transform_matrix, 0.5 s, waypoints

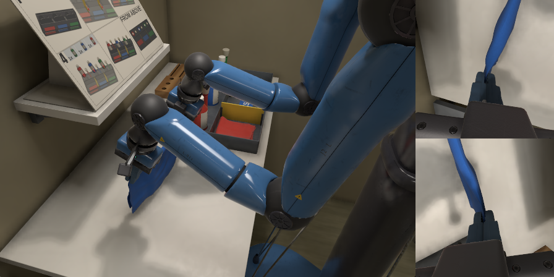R 478 -123 154, 32 -5 -94, 93 -15 33, 4. L 513 109 154, 32 -5 -95, -93 15 -32, 3. Base. Camera 211 593 704, 18 -77 -62, -97 -25 3
right matrix: 0.157 0.933 0.325 0.478 0.988 -0.149 -0.050 -0.123 0.002 0.329 -0.944 0.154; gripper: 0.004
left matrix: -0.159 -0.934 0.319 0.513 -0.987 0.150 -0.055 0.109 0.003 -0.324 -0.946 0.154; gripper: 0.003
base: 0.000 0.000 0.000

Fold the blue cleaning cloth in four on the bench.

right matrix: 0.157 0.934 0.322 0.456 0.988 -0.148 -0.053 -0.118 -0.002 0.327 -0.945 0.139; gripper: 0.005
left matrix: -0.160 -0.934 0.320 0.491 -0.987 0.150 -0.055 0.113 0.003 -0.324 -0.946 0.139; gripper: 0.005
